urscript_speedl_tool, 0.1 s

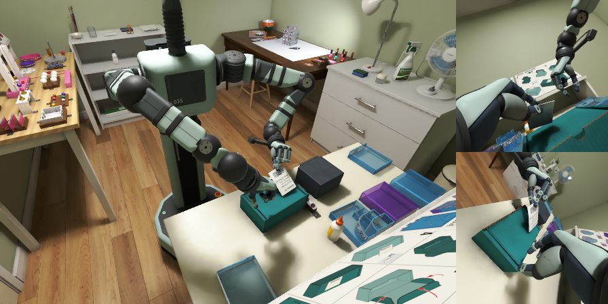R 96 553 445, 6 99 -12, 84 1 54, 13, tips 12 21 105, 13 58 105, 5 36 62, -8 34 56. L 165 545 579, -16 46 -88, -30 82 48, 0, tips 13 -33 104, 14 -42 105, 6 -36 58, -8 -34 51. Base. Camera 670, 0 63 77, 100 0 0

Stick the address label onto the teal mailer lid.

speedl(in_tool([0.000, 0.000, 0.000, 0.00, 0.00, 0.00]), a=5) # right
rq_move(213) # right
set_thumb([0.000, 0.000, 0.000]) # right
set_index([0.000, 0.000, 0.000]) # right
set_middle([0.000, 0.000, 0.000]) # right
set_ring([0.000, 0.000, 0.000]) # right
speedl(in_tool([0.099, -0.012, 0.164, 0.00, 0.00, 0.00]), a=5) # left
rq_move(255) # left
set_thumb([0.000, 0.000, 0.000]) # left
set_index([0.000, 0.000, 0.000]) # left
set_middle([0.000, 0.000, 0.000]) # left
set_ring([0.000, 0.000, 0.000]) # left
set_base([0.000, 0.000, 0.00])
